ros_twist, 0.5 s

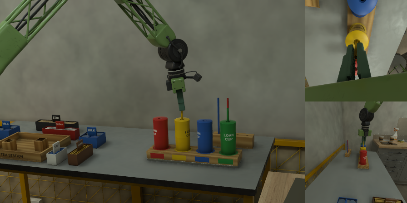R 913 33 195, 11 -4 -99, -38 -93 0, 7. Base. Camera 192 -1573 675, 34 91 -24, 93 -36 -5

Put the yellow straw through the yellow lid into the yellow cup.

twist: {linear: {x: 0.000, y: 0.000, z: -0.028}, angular: {x: 0.00, y: 0.00, z: 0.00}}
gripper: {position: 0.007}
cmd_vel: {linear: {x: 0.000, y: 0.000}, angular: {z: 0.000}}
